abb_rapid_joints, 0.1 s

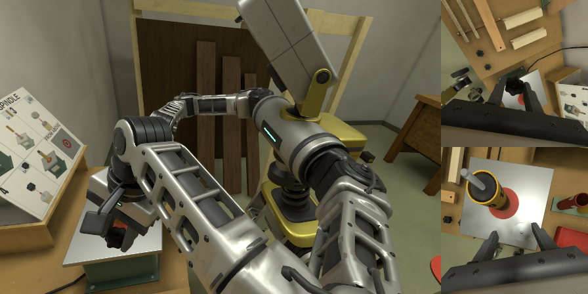R joints 74 31 -74 110 -115 89 51, 454 -60 230, 29 14 -95, 41 -91 0, 70. L joints 103 49 -85 109 -92 91 116, 469 191 345, 30 -2 -95, 79 -56 26, 36. Torso joints 425. Base. Camera 375 458 695, -23 -82 -52, -97 21 10
T_ROB_R: MoveAbsJ [74.4,30.9,-74.2,110.1,-114.8,89.5,50.5], vmax, fine, tool0;
T_ROB_R: g_MoveTo 69.6;
T_ROB_L: MoveAbsJ [102.6,49.1,-85.4,108.8,-91.8,91.0,115.7], vmax, fine, tool0;
T_ROB_L: g_MoveTo 35.9;
Set_torso [425.4];
Set_base [0.0,0.0,0.0];

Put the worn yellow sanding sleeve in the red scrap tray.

T_ROB_R: MoveAbsJ [77.8,25.0,-73.2,103.6,-112.9,91.5,49.7], vmax, fine, tool0;
T_ROB_L: g_MoveTo 24.9;
Set_base [-0.1,0.0,0.0];
